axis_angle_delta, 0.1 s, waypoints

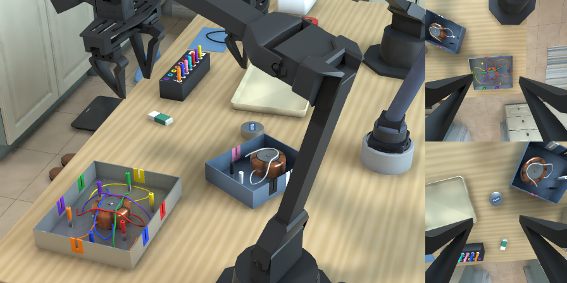R 291 18 187, -1 -3 -100, -2 100 -3, 66. L 319 411 310, -4 -2 -100, 4 100 -2, 66. Camera -191 1213 792, 36 -77 -53, -91 -42 -1

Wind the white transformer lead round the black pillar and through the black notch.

stay
